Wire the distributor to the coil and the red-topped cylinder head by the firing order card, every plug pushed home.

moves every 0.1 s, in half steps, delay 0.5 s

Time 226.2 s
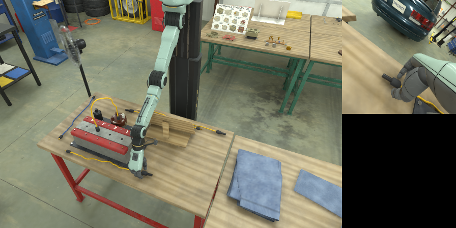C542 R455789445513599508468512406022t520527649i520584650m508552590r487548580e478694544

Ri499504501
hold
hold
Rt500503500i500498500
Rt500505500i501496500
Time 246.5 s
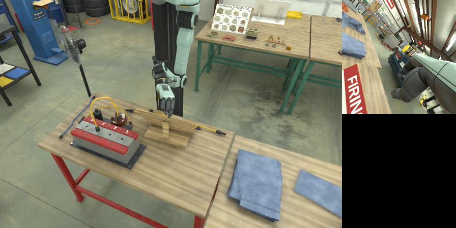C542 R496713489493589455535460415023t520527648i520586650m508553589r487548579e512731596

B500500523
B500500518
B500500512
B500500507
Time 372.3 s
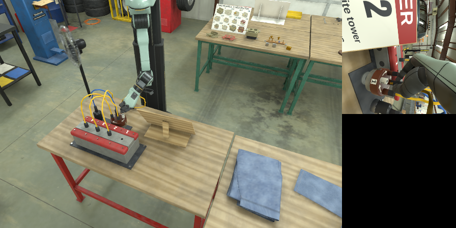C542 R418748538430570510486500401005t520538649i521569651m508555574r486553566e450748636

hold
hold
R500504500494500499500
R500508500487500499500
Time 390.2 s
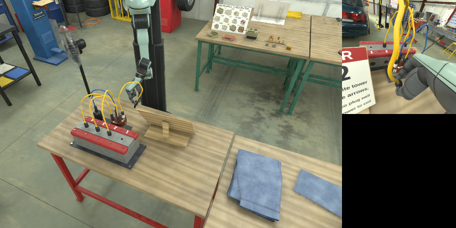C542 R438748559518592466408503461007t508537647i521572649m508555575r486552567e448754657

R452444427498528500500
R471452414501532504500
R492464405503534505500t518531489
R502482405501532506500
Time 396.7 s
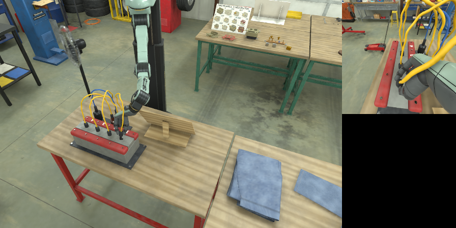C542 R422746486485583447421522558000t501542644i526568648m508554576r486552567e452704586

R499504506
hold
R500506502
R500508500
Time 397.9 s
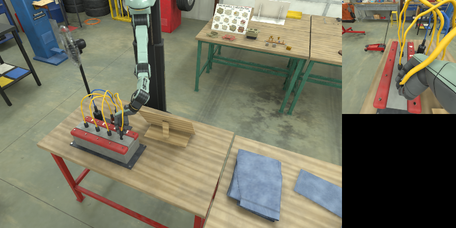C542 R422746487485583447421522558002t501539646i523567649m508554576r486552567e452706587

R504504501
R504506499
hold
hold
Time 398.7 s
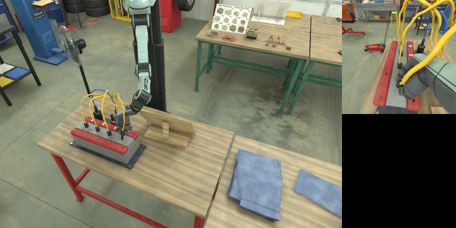C542 R424746487484583447421522558002t501539645i523567649m508554576r486552567e453705587

R483498496t521528493i503478490r500500499
R483498496i503478491
Rt520528493
R498498499
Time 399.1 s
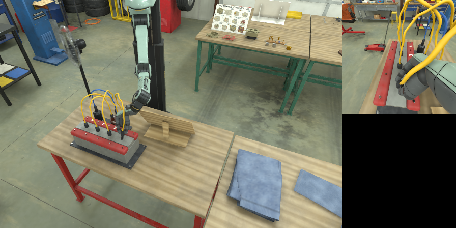C542 R424746487484584447421522558002t501539646i523567649m508554576r486552567e453705587

hold
hold
hold
R503500503504504489500
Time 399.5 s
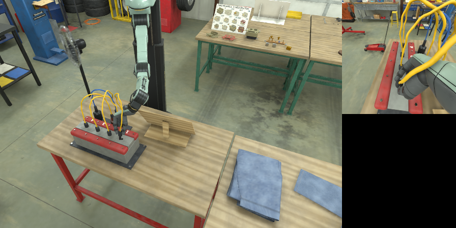C542 R421745486485584447421522558000t506541647i531567650m508554576r486552567e451704586

R507500504505510476500
R507500504506512472500t515522493i489477490r500499501
R505500503506510472500t515525491i490474488
R502500501504506483500t516528489i491471486
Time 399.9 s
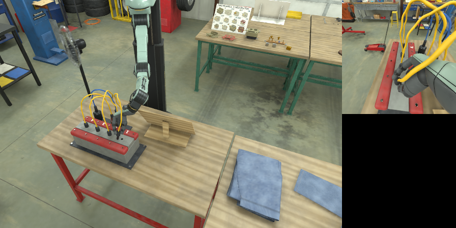C542 R421745486485584447421522558000t507547645i537567650m508554576r486552566e451704586

R502498501t518529488i494465482
Rt521532488i502461481
hold
hold
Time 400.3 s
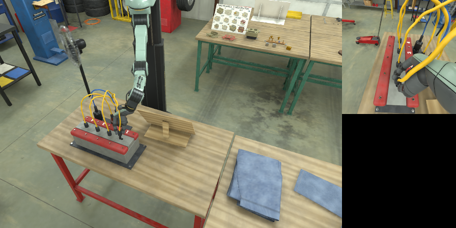C542 R422746487495587451430532564000t506548645i537567650m508554576r486552567e449699584

hold
hold
Rt523537487i505463481
R498502499
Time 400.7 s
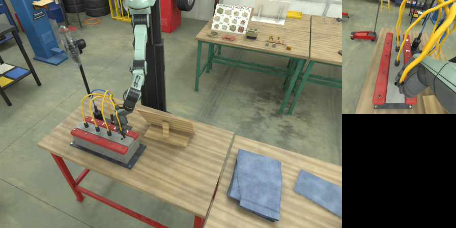C542 R423745487499588452433535566000t500544645i524570651m508554576r486551567e447696582

hold
hold
hold
R495500497498500500500
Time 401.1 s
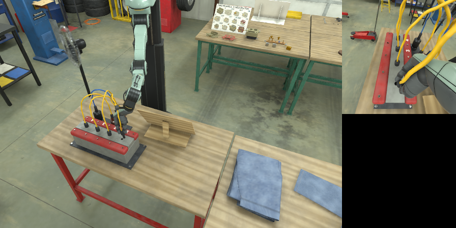C542 R423746487499588452433535566000t499543645i524568651m508554576r486551567e447696582

R490500494494500501500
R488498495493500504500
R491498496495500503500
R495498497
hold
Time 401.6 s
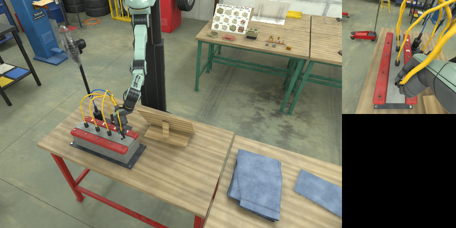C542 R423746487499588452433535566000t498543645i523567650m508554576r486551567e447696582

hold
hold
hold
hold
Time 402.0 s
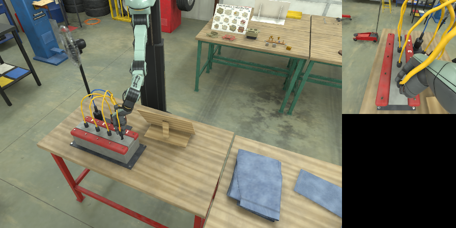C542 R421746486497586448432536564000t498543645i523567651m508554576r486551567e446698583

R500498500
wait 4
R500502500
R500504500
R498504500
R499506502
R500506502
hold
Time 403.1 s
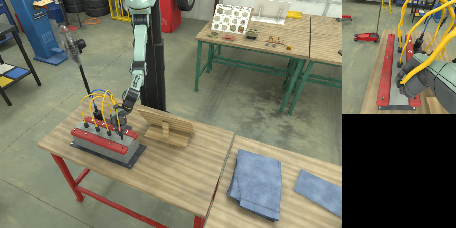C542 R420745485497585448432537564000t498543645i523567651m508554576r486551567e446698583

hold
R500500500
hold
R500500500500498500500
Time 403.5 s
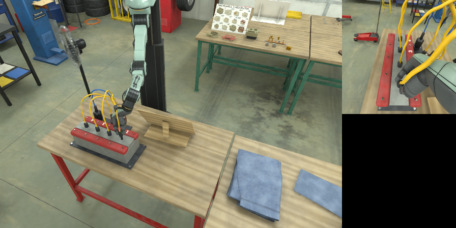C542 R420746485497585448432537564000t498543645i523567650m508554576r486551567e446698583

R500504500500496500500
R500510500500492500500
R500512500500484500500
R500512498500478500500
R500510498498476499500
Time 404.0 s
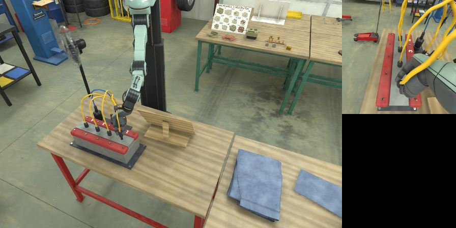C542 R420747485497585448432536564000t498543645i523567650m508554576r486551567e446698583

R500512500500480498500
R500510500500488500500
hold
hold
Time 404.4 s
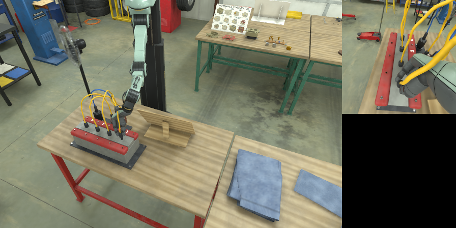C542 R420748485500585448428536559000t498543645i523567650m508554576r486551567e446701585

hold
hold
hold
R500508500500500502500
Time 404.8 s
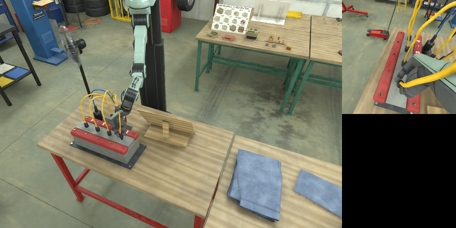C542 R420750485508585448420537548000t498542645i524566650m508554576r486551567e444706588

R500510500501500504500
R502514500504502507500
R502516500504502509500
R502520500504500509500
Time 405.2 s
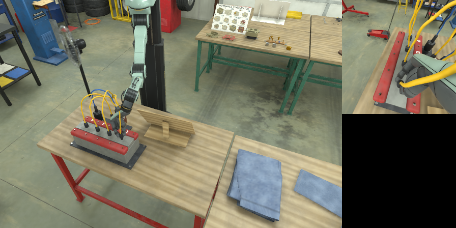C542 R420750485508585448420537548000t498542645i524566650m508554576r486551567e444707588

R502526500506500507500
R500532498505500505500
R500538498
R500542500
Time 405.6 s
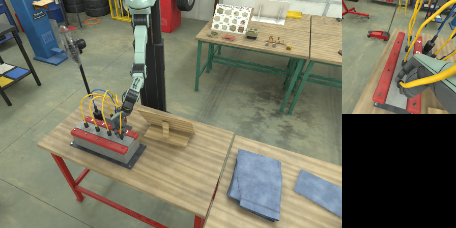C542 R421751485506586449419534548000t498542645i523566650m508554576r486551567e445706587

R500548500
R500552498
R501548498
hold
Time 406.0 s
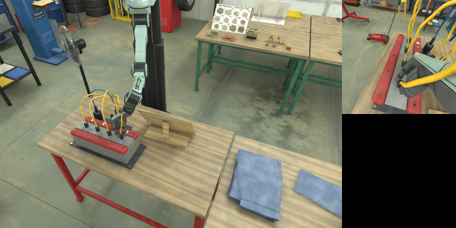C542 R421751485502587450418530549000t498542645i523566650m508554576r486551567e447704586

hold
hold
R500516500499500496500
R499502502495500489500
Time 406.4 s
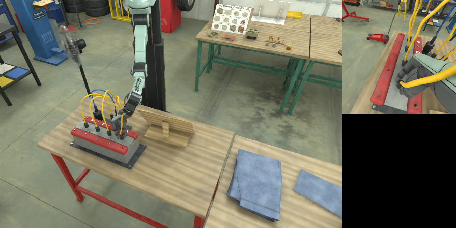C542 R421754485502587451418530549000t498542646i523565650m508554576r486551567e447704586

R499496502493500489500
R500494502494500493500
hold
R500492500498500499500
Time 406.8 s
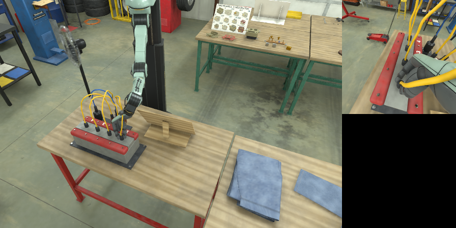C542 R421755485502587451418530549000t498542646i523565650m508554576r486551567e447704586

hold
hold
R500496500t523537488i505465482
R500498500t521524494i503479490m500499503r500499503
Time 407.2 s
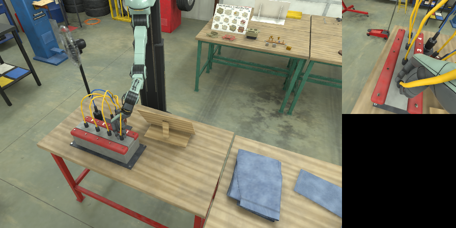C542 R420755485508585447421537548000t497542645i523566650m508554576r486551567e444709589

R500498502t518499501i499506498m500499507r500499506
R499498502t513478503i493526500m500499512r500496509
R494492508t511472503i488529501m500500511r500497508
R496492517t514474501i491528499r500499506
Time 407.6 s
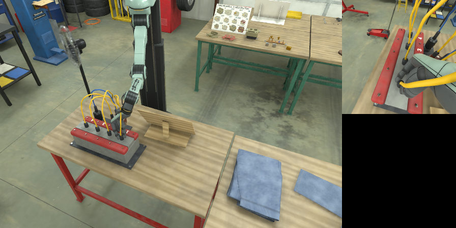C542 R420755485508584447421538548000t497543645i523566650m508554576r486551567e444709589

R503484522t510488500i497509499
R513480528502500501500t506499500i500501500r500501502
R523478529510494508500
R533476527520486514500t499503501
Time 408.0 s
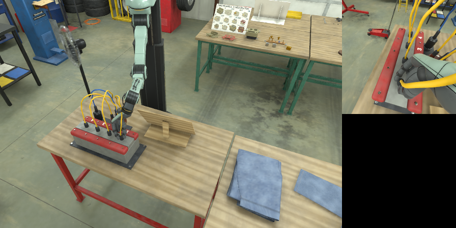C542 R421754485509584446421538547005t509539647i526572649m508552583r486549573e445709589

R551476523527476518500
R565472515527468520500t499501500
R581468503520466522500
R591466493509466520500
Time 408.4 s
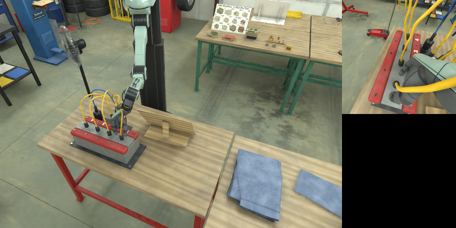C542 R421751490508584447421538547039t521516648i518595649m508553590r486548579e445713592

R592458490495472515500
R585446496487480513500
R579438512480488513500
R575436529474492512500
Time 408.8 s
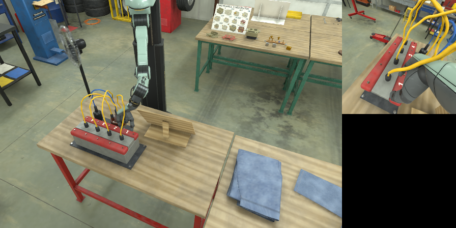C542 R432745495505593463409520537036t520518649i519593650m508553590r486549580e453711591

R568440545470494511500
R565444558467498510500
R563450567467500508500
R559456568466502506500
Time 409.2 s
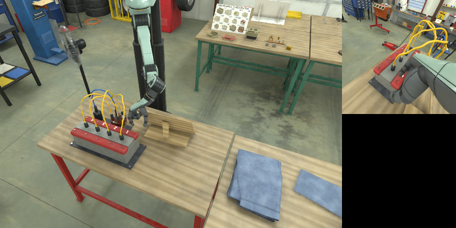C542 R451735494500593463402507517035t519519649i519593650m508553590r486549580e465711593

R552468562472504505500
R545480553478504503500
R534490537484504500500
R523496525488504501500
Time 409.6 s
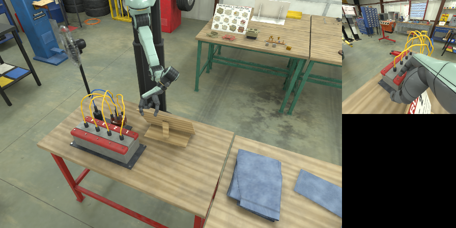C542 R467721502494582444401501512035t519519649i519593650m508553590r486549580e474720603

R509498512
R503502503
R500502500500500498500
hold
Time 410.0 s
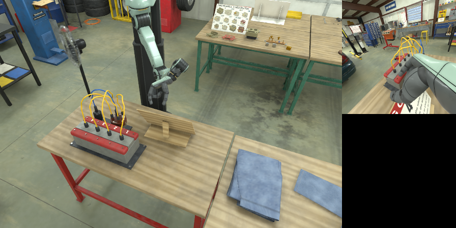C542 R479713516490568428401500513035t519519649i519593650m508553590r486549580e481729615

hold
hold
hold
hold
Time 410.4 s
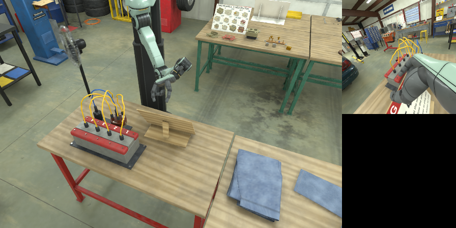C542 R482712519489564424401500515035t519519649i519593650m508553590r486549580e482730618

hold
hold
hold
hold
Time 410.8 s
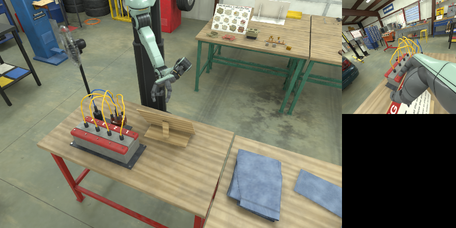C542 R482712519489564424401501515035t519519649i519593650m508553590r486549580e482730618

hold
hold
hold
hold
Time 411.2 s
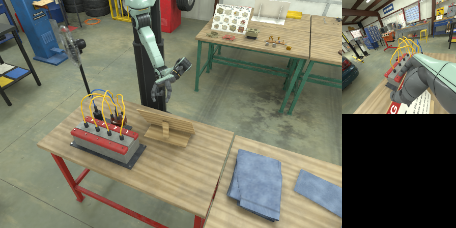C542 R482712519489564424401501515035t519519649i519593650m508553590r486549580e482730618

done
